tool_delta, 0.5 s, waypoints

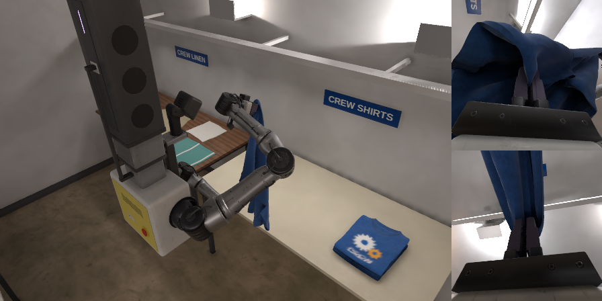R 79 654 1310, 66 43 61, -68 0 73, 5. L 62 1139 1352, 71 -62 34, -56 -79 -27, 4. Base. Camera 1529, -4 55 83, 100 7 0

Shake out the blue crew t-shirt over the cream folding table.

R499500500500500500495 L500500503500500500502 B492500500
